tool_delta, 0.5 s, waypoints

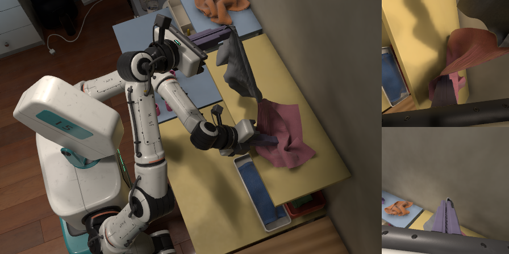R 12 772 659, 71 37 60, 65 0 -76, 2. L 150 1139 544, 77 61 20, 59 -79 16, 0. Base. Camera 1515, -8 88 47, 100 9 0

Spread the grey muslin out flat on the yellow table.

R526582499484510506498 L499497502501500500501 B500500500
